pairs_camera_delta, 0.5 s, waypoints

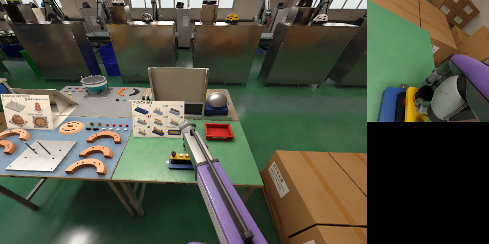R 116 206 948, 0 75 66, 86 34 -38, 22, tips 17 29 121, 21 66 123, 4 67 123, -12 60 119, -28 63 107. Base. Camera 894, 0 -75 -66

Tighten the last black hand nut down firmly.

position x=-1 y=+0 z=+0 rotation rx=-0.6 ry=-29.1 rz=-25.5 grip=+9 thumb thumb_x=+0 thumb_y=-6 thumb_z=+0 index index_x=+0 index_y=+7 index_z=+0 middle middle_x=+0 middle_y=+6 middle_z=+0 ring ring_x=+0 ring_y=+8 ring_z=+0 little little_x=+0 little_y=+8 little_z=+0
